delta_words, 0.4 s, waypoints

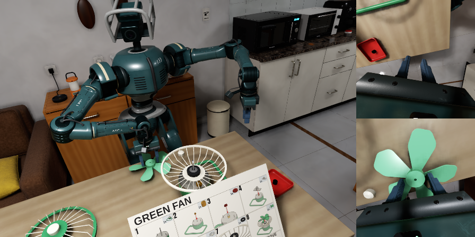R -196 724 824, 1 100 0, -96 1 -29, 60. L 258 563 885, 0 100 0, 6 0 100, 28. Base. Camera 759, -4 52 85, 100 9 0

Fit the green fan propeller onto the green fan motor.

R right 0 cw 1 close 40 L right 0 B500500500
